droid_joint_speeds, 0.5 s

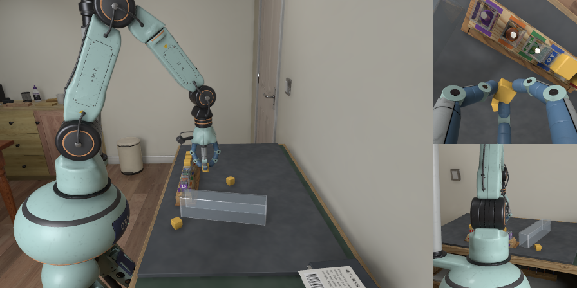R joints -20 9 127 -5 36 -67, 337 126 109, 1 0 -100, 0 100 0, 24, tips 0 -19 145, 19 10 145, -19 10 145. Torso joints 274. Base. Camera 383 -762 529, -1 93 -36, 100 0 -2

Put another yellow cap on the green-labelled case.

[-0.22, -0.26, 0.33, -0.06, -0.06, 0.27, 0.93, 0.000, 0.000, 0.000, 0.000, 0.000, 0.000, 0.000, 0.000, 0.000, 0.000, 0.000, 0.000, 0.000]
